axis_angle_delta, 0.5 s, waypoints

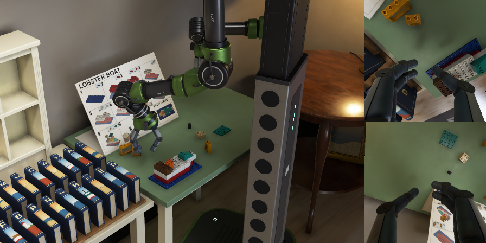R 280 -223 946, 0 0 -100, -17 98 0, 25, tips 0 -22 145, 12 21 147, -12 21 147. L 299 237 838, 2 0 -100, -88 -48 -2, 29, tips 0 24 146, 12 -23 147, -12 -23 147. Base. Camera -534 1718 1967, 36 -78 -51, -91 -42 1

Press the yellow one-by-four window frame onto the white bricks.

right position: -0.1 0.0 0.0; rotation: 0.96 0.14 0.22 0.4; gripper: 2.6; thumb: 0.0 -0.1 0.0; index: 0.0 0.1 0.0; middle: 0.0 0.1 0.0
left position: 5.2 -2.7 -0.7; rotation: 0.01 -0.02 -1.00 22.1; gripper: 2.3; thumb: 0.0 -0.4 -0.1; index: 0.0 0.3 -0.1; middle: 0.0 0.3 -0.1
